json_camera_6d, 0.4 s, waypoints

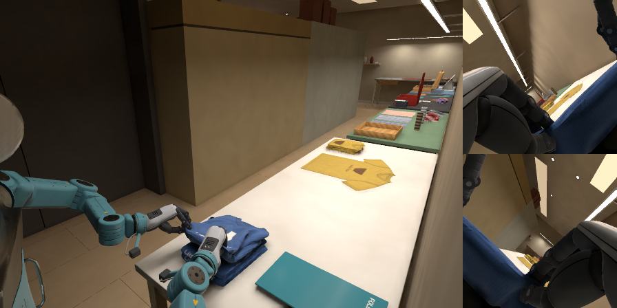R -27 261 757, 26 45 86, 24 -89 39, 2, tips 16 34 124, 22 50 126, 8 51 126. L -141 231 844, 60 53 60, -59 80 -13, 2, tips 10 -34 124, 21 -49 125, 3 -52 128. Base. Camera 1413, -1 -94 -34
{"right": {"position": [-0.027, 0.261, 0.757], "rotation": [-0.934, -0.106, 0.341, 0.243, -0.888, 0.391], "gripper": 0.002, "thumb": [0.016, 0.034, 0.124], "index": [0.022, 0.050, 0.126], "middle": [0.008, 0.051, 0.126]}, "left": {"position": [-0.141, 0.231, 0.844], "rotation": [0.547, 0.276, -0.791, -0.588, 0.799, -0.128], "gripper": 0.002, "thumb": [0.010, -0.034, 0.124], "index": [0.021, -0.049, 0.125], "middle": [0.003, -0.052, 0.128]}, "base": [0.000, 0.000, 0.000]}

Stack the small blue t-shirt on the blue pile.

{"right": {"position": [-0.026, 0.266, 0.757], "rotation": [-0.934, -0.107, 0.341, 0.244, -0.888, 0.390], "gripper": 0.000, "thumb": [0.019, 0.065, 0.110], "index": [0.018, 0.027, 0.114], "middle": [0.005, 0.039, 0.119]}, "left": {"position": [-0.143, 0.236, 0.844], "rotation": [0.547, 0.276, -0.790, -0.588, 0.799, -0.128], "gripper": 0.000, "thumb": [0.019, -0.069, 0.108], "index": [0.018, -0.026, 0.113], "middle": [0.005, -0.036, 0.119]}, "base": [0.000, 0.000, 0.000]}
